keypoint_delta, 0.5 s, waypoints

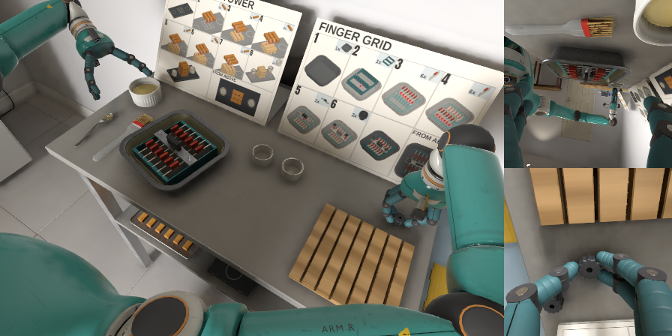R 353 571 327, -1 100 1, -86 -1 52, 19, tips 0 -19 146, 12 17 147, -12 18 147. L -318 471 655, 62 49 -62, 68 6 73, 126, tips 0 75 146, 12 -73 146, -12 -73 146. Camera 594, 3 78 63, 100 -4 0

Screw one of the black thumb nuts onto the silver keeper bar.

R500477500484500509516500490t500513495i500488495m500491497 L512499486501500501502500500t500500500i500500500m500500500
